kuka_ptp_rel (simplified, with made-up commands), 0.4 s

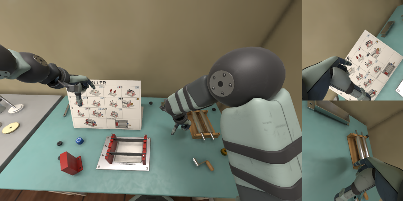R joints 140 -12 19 113 31 -29 66, 434 -160 941, -27 14 -95, 44 -86 -25, 61, tips 13 -10 103, 13 89 104, 5 37 62, -8 34 55. L joints 157 52 53 113 66 -15 -40, 475 255 1171, 1 0 -100, -98 18 -1, 61, tips 13 11 103, 13 -89 104, 5 -36 63, -8 -34 55. Torso joints 746. Base. Camera 136 0 1481, 70 -1 -72, -2 -100 0

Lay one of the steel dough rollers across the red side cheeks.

R: GRIP(60.7)
L: PTP_REL {A1 0.00, A2 0.04, A3 -0.02, A4 -0.02, A5 0.00, A6 0.00, A7 -0.05}
L: GRIP(61.3)
SET_base({forward 20.2, left -5.5, turn_left -13.13})
